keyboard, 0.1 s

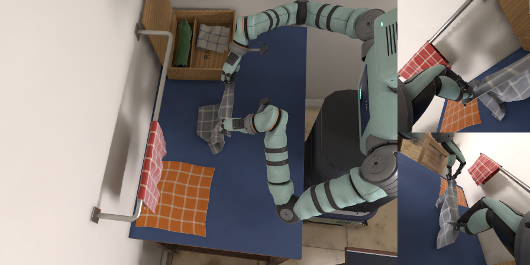R 8 1165 677, -4 98 -18, -66 -16 -73, 0, tips 11 31 105, 14 42 105, 3 42 105. L -15 1164 491, -32 94 13, 95 32 4, 0, tips 14 -29 106, 18 -41 105, 2 -40 106. Base. Camera 1364, -8 92 38, 100 9 0

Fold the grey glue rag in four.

R> d8 f8 s1 L> d9 f8 s1
